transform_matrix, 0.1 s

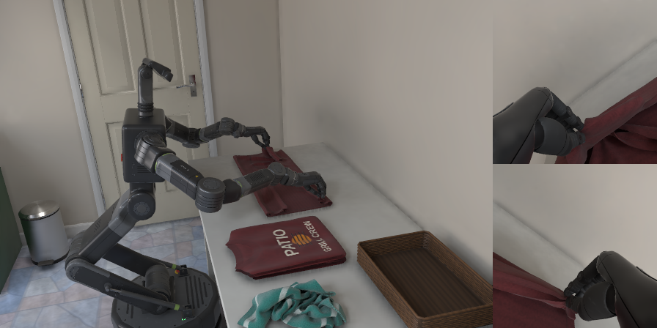R 687 -307 848, 49 1 -87, 87 0 49, 0, tips 13 39 125, 22 49 125, 2 49 126, -12 47 122, -28 49 110. L 583 182 894, 49 0 -87, -87 0 -49, 0, tips 15 -38 125, 21 -52 126, 3 -48 126, -13 -47 122, -27 -49 110. Base. Camera 144 -1890 1667, 15 91 -38, 98 -18 -7
right matrix: -0.006 0.870 0.494 0.687 1.000 0.003 0.007 -0.307 0.005 0.494 -0.870 0.848; gripper: 0.000; thumb: 0.013 0.039 0.125; index: 0.022 0.049 0.125; middle: 0.002 0.049 0.126; ring: -0.012 0.047 0.122; little: -0.028 0.049 0.110
left matrix: 0.003 -0.871 0.491 0.583 -1.000 -0.003 0.001 0.182 0.000 -0.491 -0.871 0.894; gripper: 0.000; thumb: 0.015 -0.038 0.125; index: 0.021 -0.052 0.126; middle: 0.003 -0.048 0.126; ring: -0.013 -0.047 0.122; little: -0.027 -0.049 0.110
base: 0.000 0.000 0.000

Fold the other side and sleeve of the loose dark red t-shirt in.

right matrix: -0.006 0.867 0.498 0.685 1.000 0.005 0.004 -0.308 0.001 0.498 -0.867 0.846; thumb: 0.019 0.072 0.108; index: 0.019 0.031 0.117; middle: 0.005 0.039 0.120
left matrix: 0.004 -0.868 0.497 0.579 -1.000 -0.005 -0.001 0.182 0.003 -0.497 -0.868 0.888; thumb: 0.019 -0.073 0.109; index: 0.019 -0.030 0.116; middle: 0.005 -0.038 0.121
